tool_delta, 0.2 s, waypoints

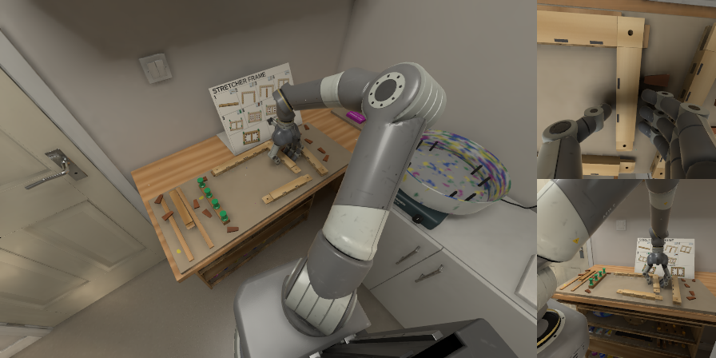R 70 651 650, 3 100 3, 80 -4 59, 46, tips 0 -37 175, 30 33 178, 0 32 178, -30 33 178. Camera 692, 0 78 63, 100 0 0

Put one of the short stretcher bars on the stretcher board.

R498496482500500500502t500499500i500503500m500503500r500503500
